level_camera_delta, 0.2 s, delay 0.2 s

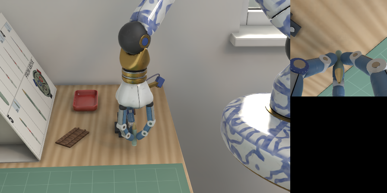R -15 559 946, 1 100 0, 28 0 -96, 7, tips 0 -11 146, 10 6 146, -10 6 147. Camera 616, 1 43 90, 100 -2 0

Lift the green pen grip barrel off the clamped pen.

R500525499500500501493t500507497i489494494m511495494
